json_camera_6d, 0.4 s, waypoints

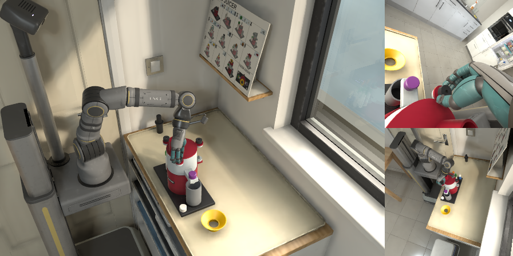R -48 111 1378, 2 78 63, -37 59 -72, 19, tips 13 24 105, 18 55 106, 4 55 105. Base. Camera 1177, 0 -78 -62
{"arm": {"position": [-0.048, 0.111, 1.378], "rotation": [0.928, 0.219, -0.300, -0.371, 0.588, -0.718], "gripper": 0.019, "thumb": [0.013, 0.024, 0.105], "index": [0.018, 0.055, 0.106], "middle": [0.004, 0.055, 0.105]}, "base": [0.000, 0.000, 0.000]}

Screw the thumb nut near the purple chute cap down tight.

{"arm": {"position": [-0.049, 0.111, 1.379], "rotation": [0.845, 0.330, -0.420, -0.534, 0.525, -0.662], "gripper": 0.004, "thumb": [0.013, 0.035, 0.101], "index": [0.017, 0.046, 0.103], "middle": [0.004, 0.049, 0.104]}, "base": [0.000, 0.000, 0.000]}
